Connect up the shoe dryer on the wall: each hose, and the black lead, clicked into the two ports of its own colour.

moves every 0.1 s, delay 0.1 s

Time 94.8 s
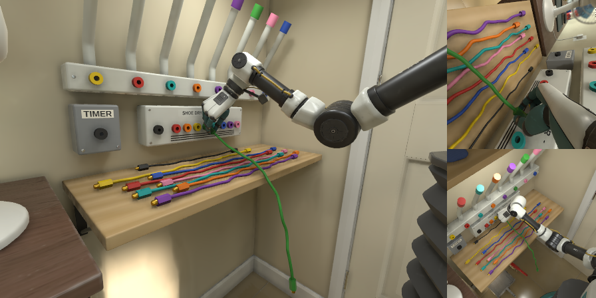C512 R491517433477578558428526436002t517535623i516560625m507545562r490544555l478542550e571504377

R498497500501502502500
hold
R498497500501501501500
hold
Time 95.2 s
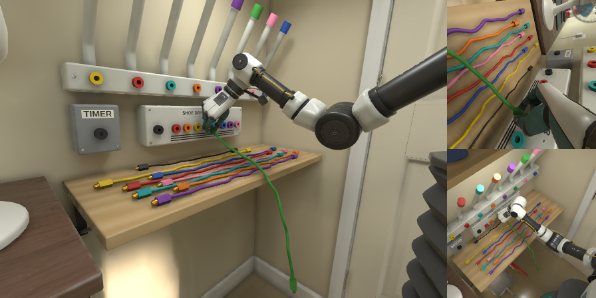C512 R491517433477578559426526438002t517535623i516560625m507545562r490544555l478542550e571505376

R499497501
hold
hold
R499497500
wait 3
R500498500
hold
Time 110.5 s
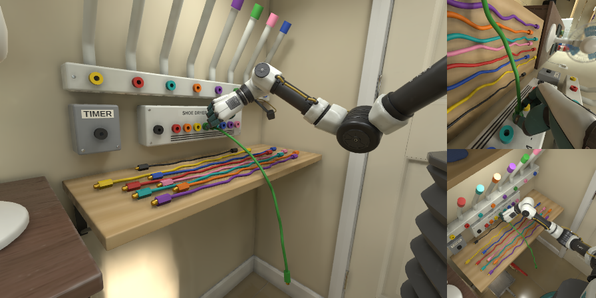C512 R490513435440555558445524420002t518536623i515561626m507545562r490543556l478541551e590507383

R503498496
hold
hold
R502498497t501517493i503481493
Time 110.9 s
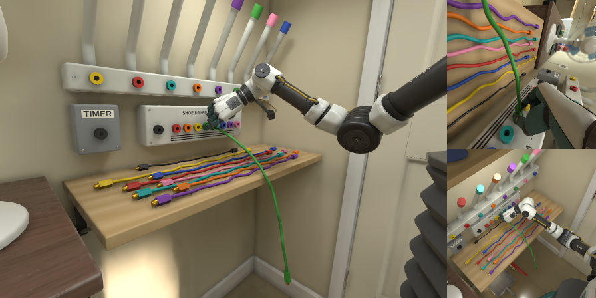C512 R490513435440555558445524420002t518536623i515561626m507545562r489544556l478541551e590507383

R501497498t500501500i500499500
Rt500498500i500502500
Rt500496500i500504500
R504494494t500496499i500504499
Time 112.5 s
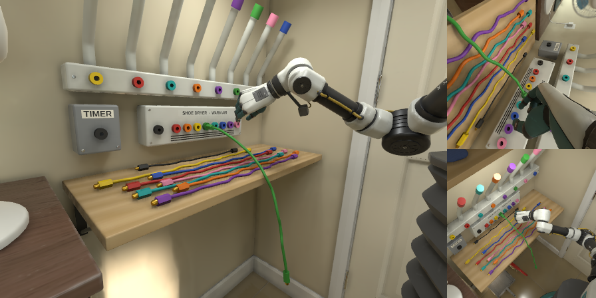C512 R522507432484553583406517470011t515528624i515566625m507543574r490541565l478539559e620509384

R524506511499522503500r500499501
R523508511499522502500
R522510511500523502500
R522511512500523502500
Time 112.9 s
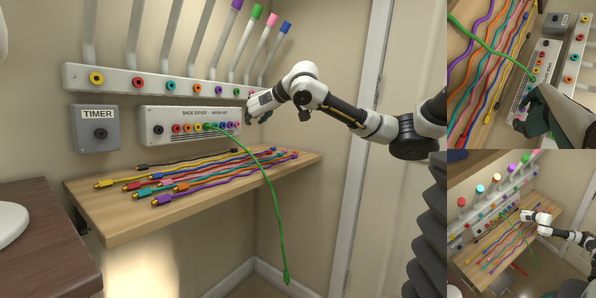C512 R532511437506554584401514498011t515528624i515566625m507543574r490540566l478539559e621513380

R521512513499523502500
R521512514499522502500
R522514514499522502500
R523514514500522502500
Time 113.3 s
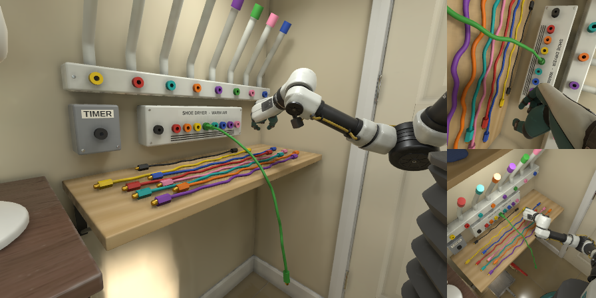C512 R539516441525556579403512523011t515528624i515566625m507543574r490540566l478539559e618517376

R523515515500522501500
R524517516500522501500
R524519517499521502500
R523522517499520502500
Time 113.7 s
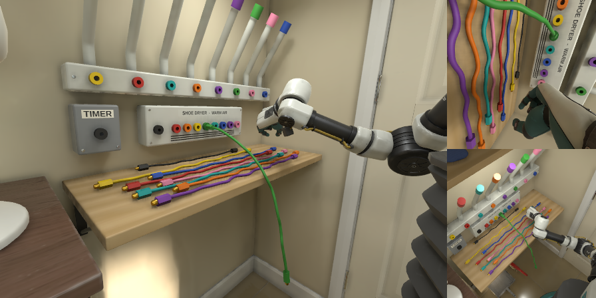C512 R550524448547558567415510551011t515528624i515566625m507543574r490540566l478539559e616519374

R520521516500517502500
R513520511500513501500
R507515507500509500500
R503508503
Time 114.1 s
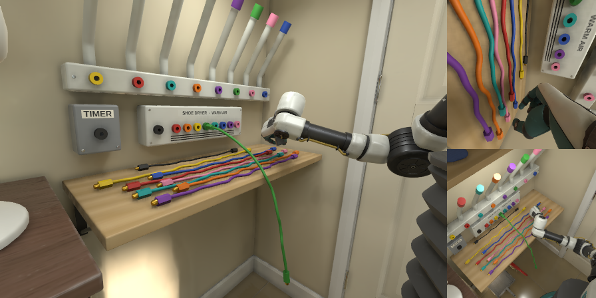C512 R555531452556559559423509564011t515528624i515566625m507543574r490540566l478539559e614520373

R501503501
hold
hold
hold
R501500499501501502500
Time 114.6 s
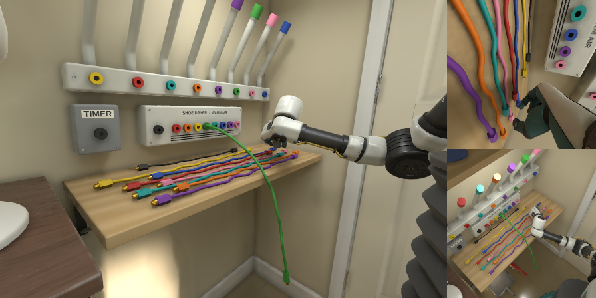C512 R555532452557559558424509565011t515528624i515566625m507543574r490540566l478539559e613520373

R502502501502502504500
R504507503504504507500
R505510505505505509500
R504513503504505508500
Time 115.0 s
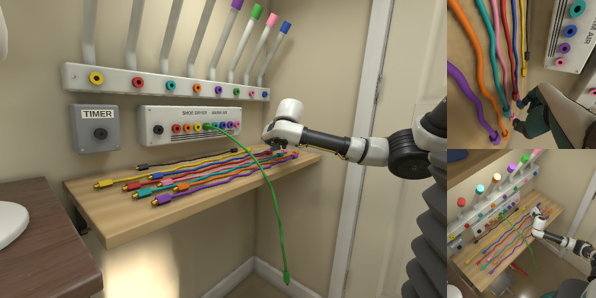C512 R557536454554561558427499569011t515528624i515566625m507543574r490540566l478539559e616521372

R501513502
R497509503
R493503506
R488498510
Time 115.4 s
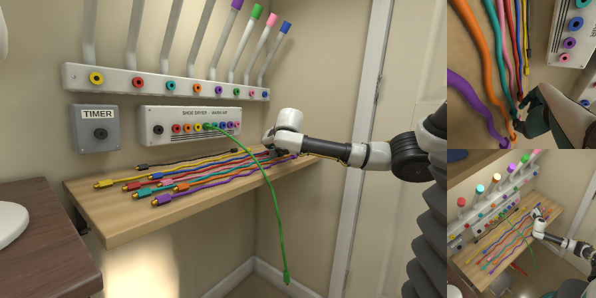C512 R556539455554561558429497570011t515528624i515566625m507543574r490540566l478539559e614522371

R485497513
R485498513
R489498509
R497498502
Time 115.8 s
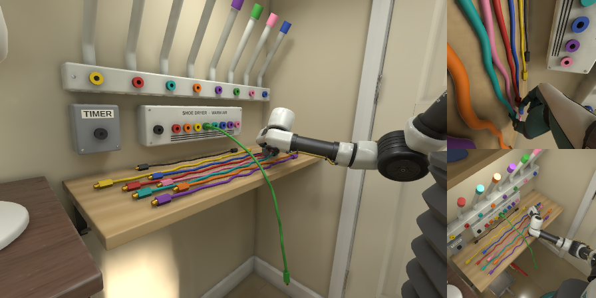C512 R550539460554561558429497570011t515527624i515565625m507543574r490540566l478539559e606521371

R505498495
R512498489
R515498485
R514498486
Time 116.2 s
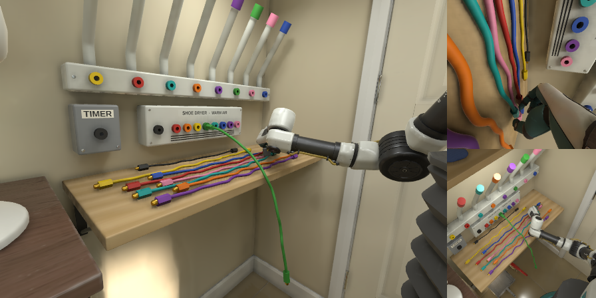C512 R553539457554561558428497570012t515528624i515566625m507543574r490540566l478539559e611522371

R511498489
R507498493
hold
hold
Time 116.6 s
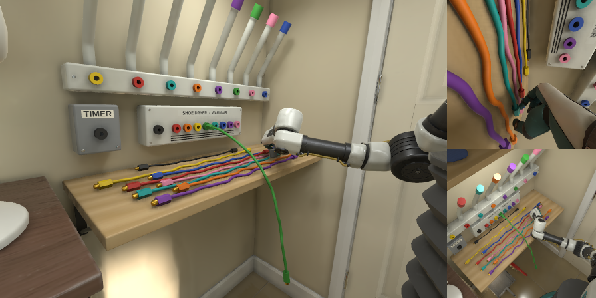C512 R556539454554561558428497570012t515528624i515566625m507543574r490540566l478539559e615522371

hold
R500498500500500499500
R499498500499500498500
R498499501498499496500
R497499501497499495500
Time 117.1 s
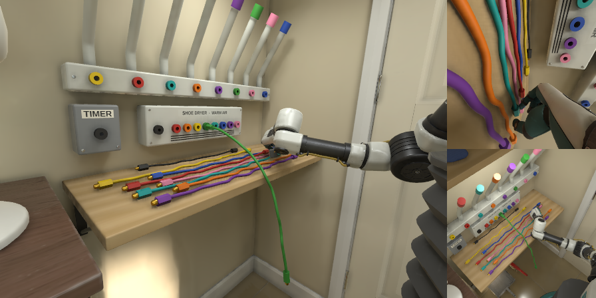C512 R556539455555561557428499570012t515528624i515566625m507543574r490540566l478539559e614522371

R497499501497498494500
R497499501497499494500
R498502501498499495500
R499505501
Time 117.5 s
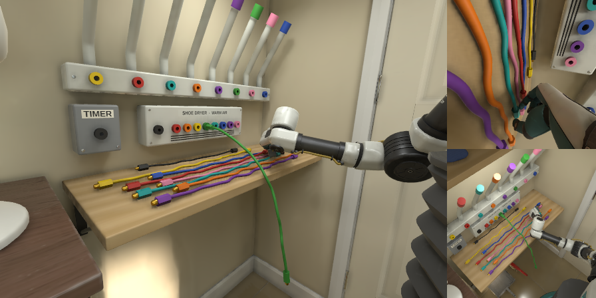C512 R555539456558559556427507568012t515528624i515566625m507543574r490540566l478539559e610522371

R500505500
R500501499
hold
hold
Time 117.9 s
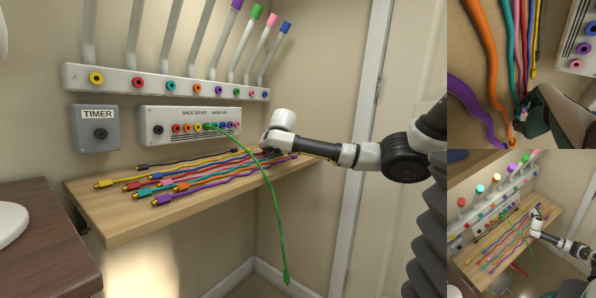C512 R555541456559558556427508568012t515528624i515566625m507543574r490540566l478539559e609522370

hold
Rt500505500i500496500
hold
Ri501495500
Rt500504500i501494500
Rt500499500i500498500
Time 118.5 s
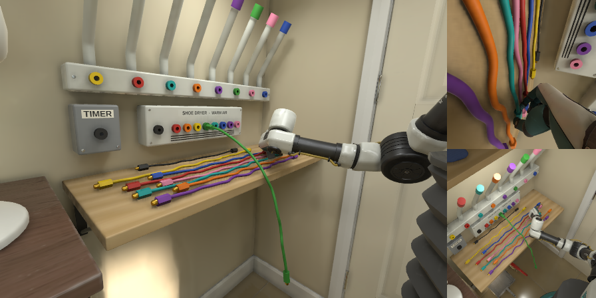C512 R555541456559559556427508568006t515532624i515563626m507543574r490540566l478539559e609522370

Rt501512497i502487496m499501499r500500499l501501499
Rt502524491i504475490m500500497r500500497l501500497
Rt504532486i506468485l501500497
Rm500500497r500500497l501500497
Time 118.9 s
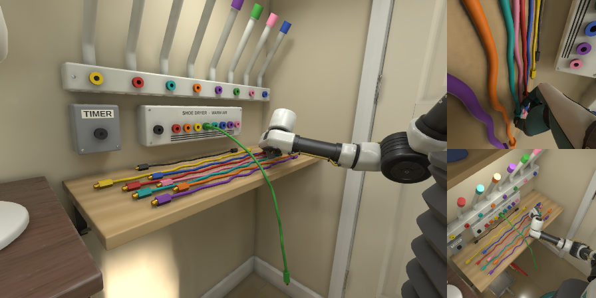C512 R555541456559559556427508568003t514534624i515561625m506543572r490540564l479539558e609522370

Rm500500497r500500497l501501497
Rm500500497
Rm500500497r500500497l500500498
Rm500500497r500501497l500500498
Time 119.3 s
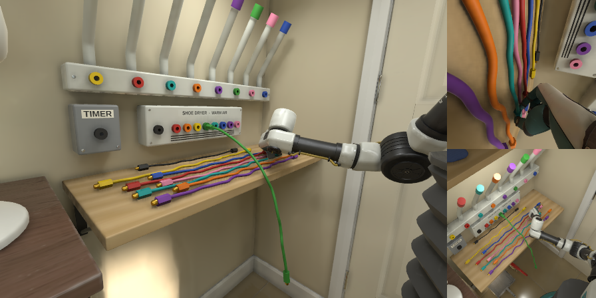C512 R555541456559558556427508568003t515535624i516561625m507544568r490540560l479540554e609522370

R501495499
R501489499t504530487m500500497r500501498l500501498
R501480499
R500472499t503523491i504476490m500501497r500501498
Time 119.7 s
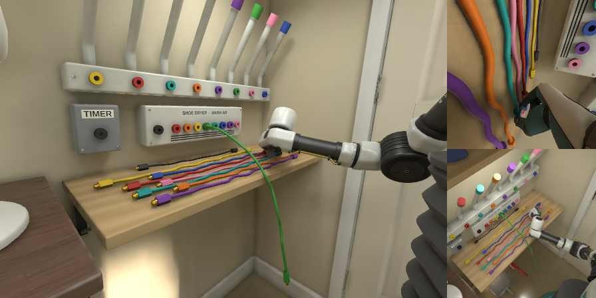C512 R555539456559559556427509568002t515535624i516560625m507544565r490541557l478540552e609521371

R500473499t502515495i502484494l500501499
R501479499t502514496i503485495r500501499
R501489498t501508497i501493497m500501499r500501499
Rt502511496i502489496r499501499
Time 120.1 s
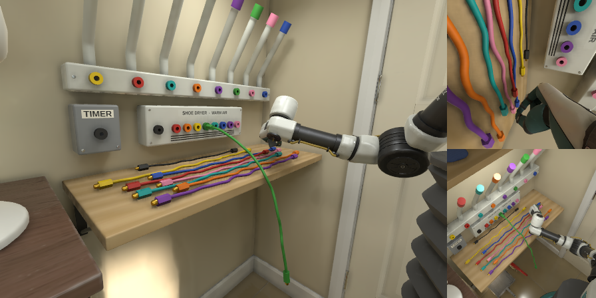C512 R555531456559559556427508568000t515542622i517552623m507545562r490542556l478541551e610519374

Rt500498502i499503502m499499512r500498510l501498509
hold
Rt499500502i499501502
Rt500488501i499511501m500500502r500500502l500500502
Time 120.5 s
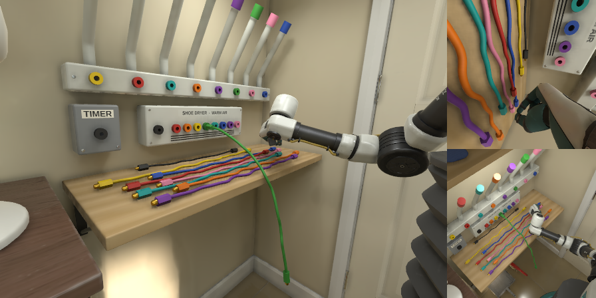C512 R555531456559559556427508568000t515540624i516555626m506544574r490540566l479539560e609520374

Ri499511500
hold
hold
hold
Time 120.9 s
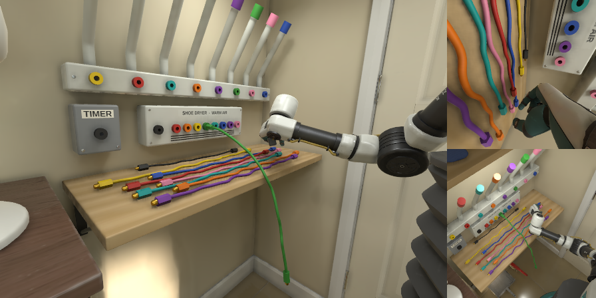C512 R555531456559559556427508568011t515528625i515565625m506543574r490540566l479539560e609520374

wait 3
R501501499501500502500
R501504498502500504500
R502511498503501507500
R503515498504501508500
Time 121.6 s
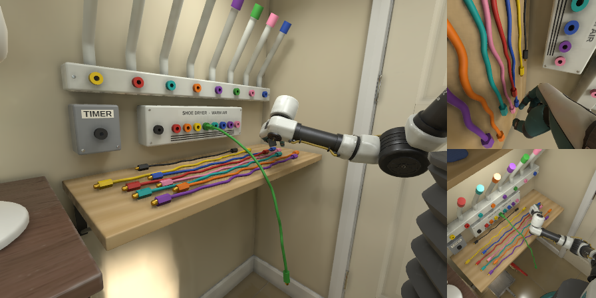C512 R555532456557559556427505568011t515528625i515565625m506543574r490540566l479539560e612520373

R502517499503501507500
R501514499502501504500
R498508501
R495503503
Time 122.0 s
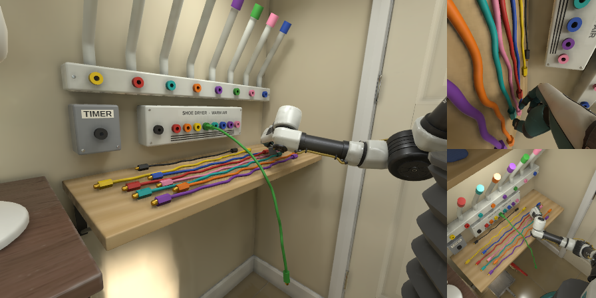C512 R555539456554562558428497570011t515528625i515565625m506543574r490540566l479539560e614522371

R491499507
R489498509
R490497509
R492498506
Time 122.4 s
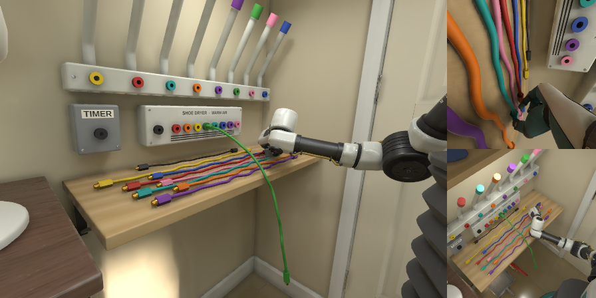C512 R552539459554562558428497570011t515528625i515565625m506543574r490540566l479539560e608521371

R499498500
R505498494
R512498489
R515498486
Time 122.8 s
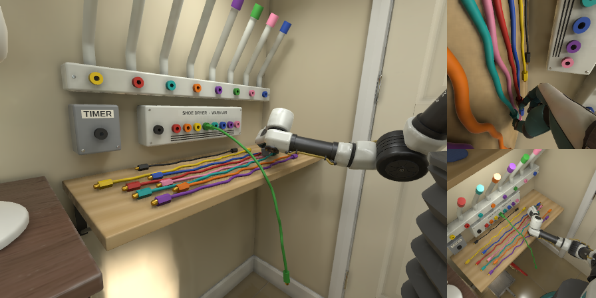C512 R552539459554562558428497570012t515528625i515565625m506543574r490540566l479539560e610522371

R514498486
R512498489
R507498493
hold
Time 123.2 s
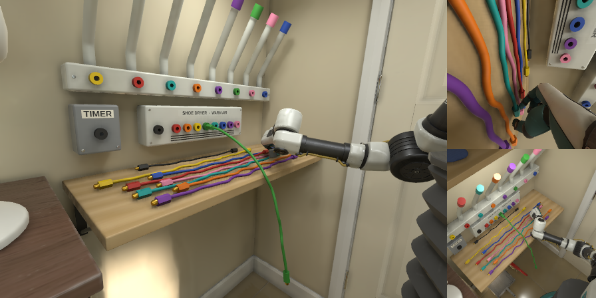C512 R557539454553562558428497569012t515528625i515566625m506543574r490540566l479539560e616522371

R501498498
hold
hold
R500498499500500499500
R499498500499500497500
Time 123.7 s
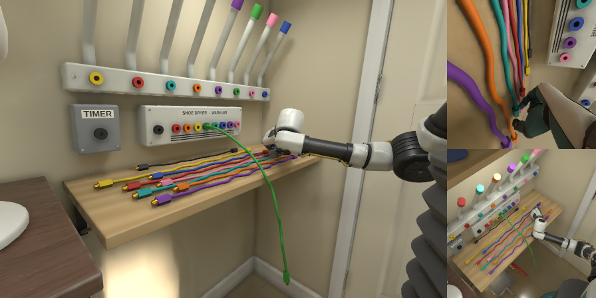C512 R557539454554561558428498570012t515528625i515566625m506543574r490540566l479539560e616522371

R498499501498500496500
R497499501497500495500
R496499501497500494500
R496499501497500494500
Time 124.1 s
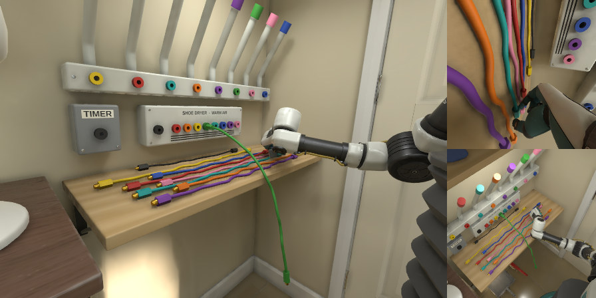C512 R556540455558560555428506570012t515528625i515566625m506543574r490540566l479539560e612522371

R498502501498501495500
R499506501
R500505500500500499500
hold
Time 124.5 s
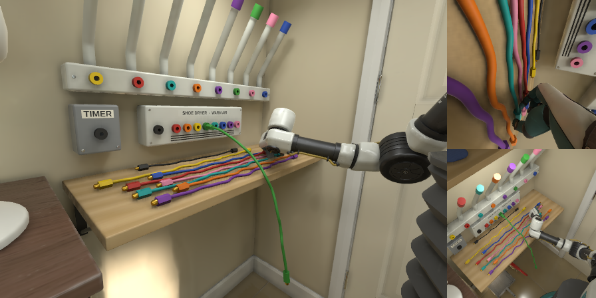C512 R555541455561558554429509570011t515528625i515565625m506543574r490540566l479539560e608522370

hold
hold
Rt500507499i500496500
hold
Rt500506500i501495500m500500501
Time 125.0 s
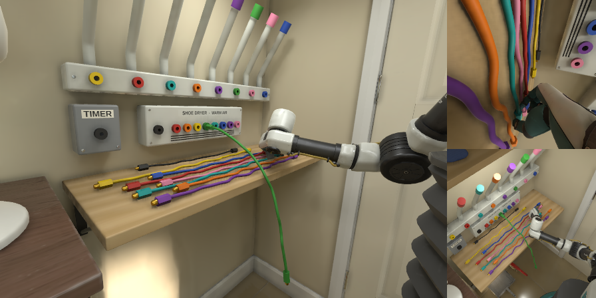C512 R555541455560558554429509570008t515531624i515565625m506543574r490540566l479539560e608522370

Rt500499500i500498500
Rt501511497i502487496m500500499r500500499l500500499
Rt502523492i504475491m500500497r500500497l500500497
Rt504531487i506468486l501500497
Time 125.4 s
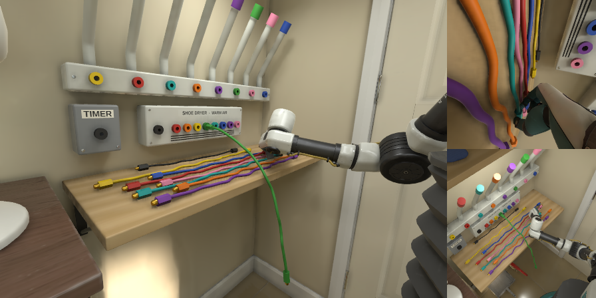C512 R555541455560558554429509570004t515534624i515562625m506543573r490540565l479539558e608522370

Rm500500497r500500497
Rm500500497r500500497l501501498
Rm500500497l500500498
R501499499m500500497r500500497l500500498
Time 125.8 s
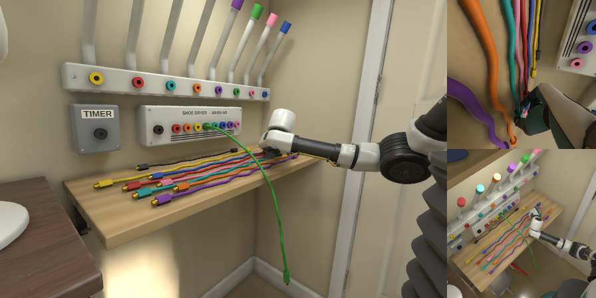C512 R555541455560558554429509570003t515534624i515561625m506543569r490540561l479540555e608522370

R501495499m500500497r500500497l500500498
R501489498
R501480498t503530486i506470486m500500497r500501498l500501498
R501473498t501524491i504477491m500500497l500501498
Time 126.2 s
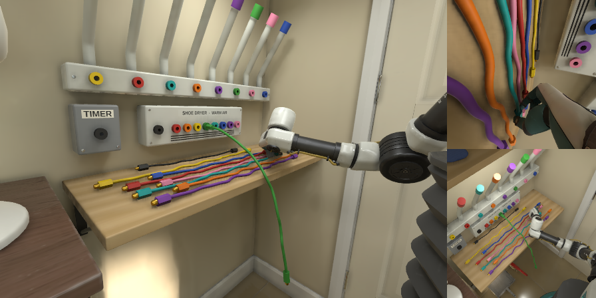C512 R555539455561558554429509570003t516534624i516560625m506543566r490540558l479540553e609522371

R500474499t500515495i502485495m500500497r500501498l500501498
R500480499t500514495i502486495m500501498
R500489499r499501499l500501499
R500494499m500501499r499502499
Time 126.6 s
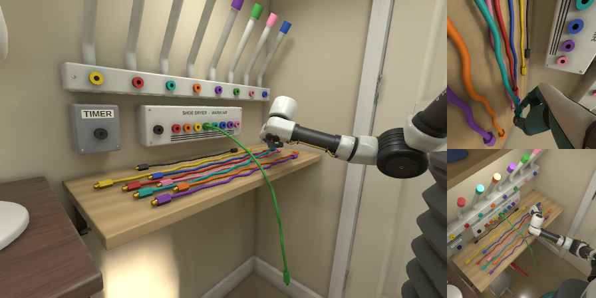C512 R555531455560558554429509570004t516533624i515561625m506544563r490541556l478542551e608520373

hold
hold
hold
R498494497500499500500t501519494i503482494
R494489495499496500500t501520493i504481493
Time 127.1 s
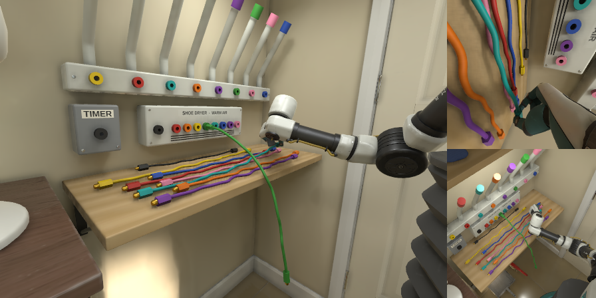C512 R555530455560558555428509569004t516534624i515561625m507545562r490543556l478542551e608520373

R488482491499492501500
R485478489499487502500
R483476487498483503500
R482476486498480503500
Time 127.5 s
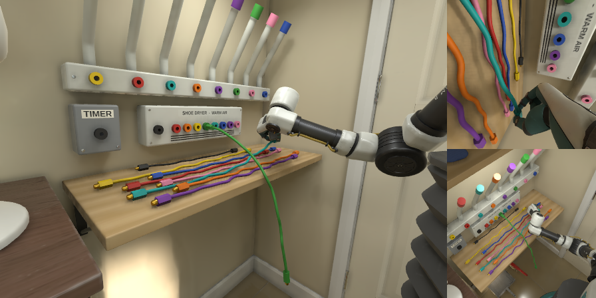C512 R548523452549561563417508556004t516534624i518561626m507545562r490543556l478542551e610519375

R482478486498480503500
R483480485498479503500t502522492i501478491
R484482486498480503500t502520493i501480492
R484484486498479503500t502522492i502478492
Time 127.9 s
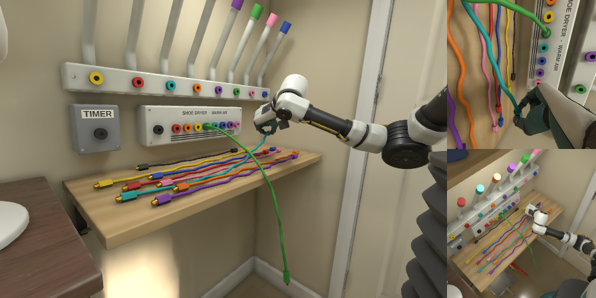C512 R542517448531563571407507535004t516534624i517561625m507545562r490543556l478542551e617514380

R484486487498479503500t502520492i502480492
R484486486498479503500t502522492i501478491
R484486486498479503500t503526490i502474489
R484487486497480503500t503529487i506471487
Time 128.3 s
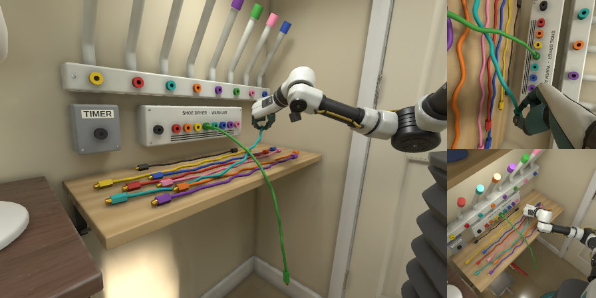C512 R535513444509566575400504509003t518534624i515561625m507545562r490543556l478542551e627504387

R483488487497479503500t502533484i506468484
R483490488496480503500t502536482i508465481
R482491487496479504500t502539479i508462478
R481491487496480504500
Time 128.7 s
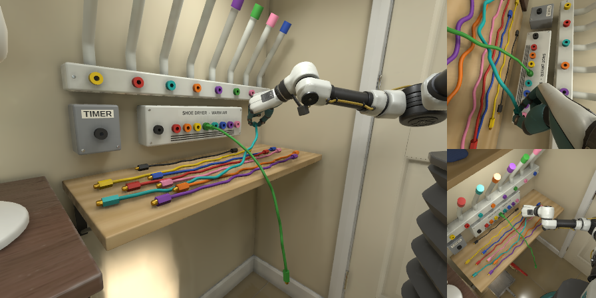C512 R528510439487568572402500483002t518535624i515560625m507545562r490543556l478542551e635487395

R480492488496480504500
R478493489495480505500
R477494491495480505500
R475495492496480505500
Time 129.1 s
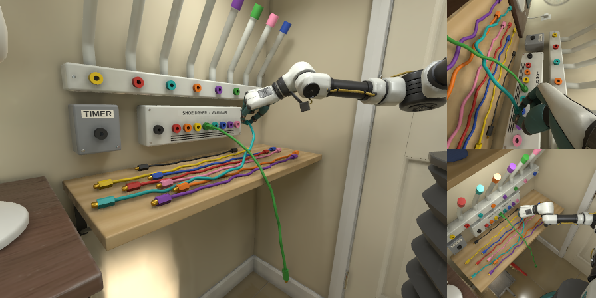C512 R519508435466571562409493458002t518535624i515561625m507545562r490543556l478542551e633483397

R473497493496480505500
R471499494496481505500
R472501497497482504500
R474503500498485503500
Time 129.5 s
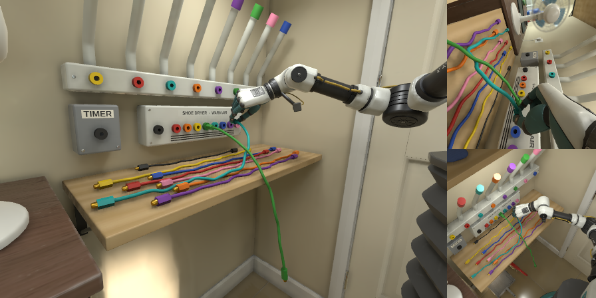C512 R508508434448571548422485439002t518535624i515561625m507545562r490543556l478542551e621494394

R480503502499488502500
R486502503499492501500t501538479i508461477
R493500502
R498499501500498500500t501535482i508463480
